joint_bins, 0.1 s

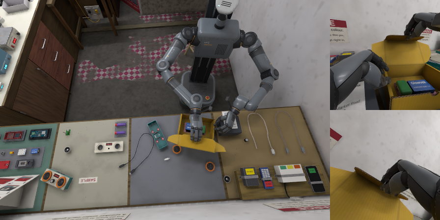R joints 69 46 -63 80 -7 -45 92, 816 -104 217, 78 5 -62, 62 -4 78, 0, tips 16 37 123, 24 52 123, 6 53 125, -13 52 120. L joints 50 49 -38 88 -125 33 -122, 699 32 101, 31 -67 -68, -94 -10 -33, 17, tips 17 -30 123, 25 -63 125, 6 -64 124, -14 -64 121. Torso joints 525. Base. Camera 1001 -239 1097, -36 -7 -93, -11 99 -3

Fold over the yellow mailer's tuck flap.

126 135 131 146 133 118 124 0 128 128 128 128 128 128 128 128 128 128 128 128 128 128 128 128 128 128 128 67 128 128 128 128 128 128 128 128 128 128 128 128 128 128 128 128
